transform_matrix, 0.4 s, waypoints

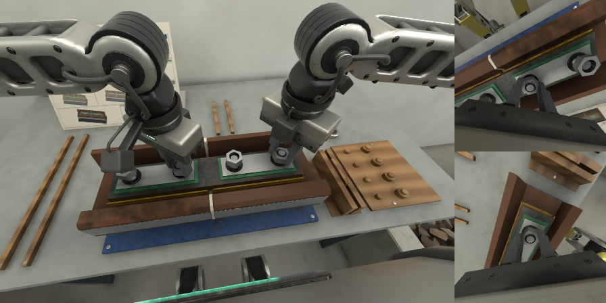R 313 -153 155, 0 0 -100, -81 -59 0, 29. L 312 58 155, 0 0 -100, 62 78 0, 29. Base. Head -8 53. Camera 113 -10 446, 60 -8 -79, -14 -99 0
right matrix: 0.590 -0.807 0.005 0.313 -0.807 -0.590 -0.001 -0.153 0.004 -0.004 -1.000 0.155; gripper: 0.029
left matrix: -0.784 0.621 -0.001 0.312 0.621 0.784 0.000 0.058 0.001 -0.001 -1.000 0.155; gripper: 0.029
base: 0.000 0.000 0.000
head: -0.140 0.919

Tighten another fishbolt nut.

right matrix: 0.330 -0.944 0.005 0.313 -0.944 -0.330 -0.001 -0.153 0.003 -0.004 -1.000 0.155; gripper: 0.000
left matrix: -0.572 0.820 0.001 0.312 0.820 0.572 0.000 0.057 0.000 0.000 -1.000 0.154; gripper: 0.000
